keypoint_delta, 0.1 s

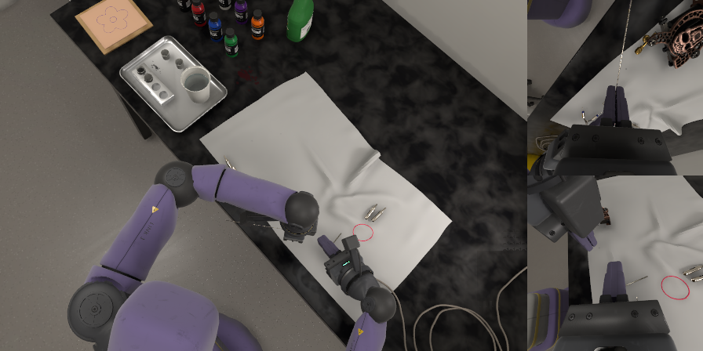R 134 976 197, -47 47 75, 85 0 53, 0. L 69 976 223, -2 100 3, 17 -2 99, 1. Camera 1034, 1 94 33, 100 -1 0

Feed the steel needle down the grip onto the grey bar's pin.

R500500500496500498504500503 L495502490504499504495499497
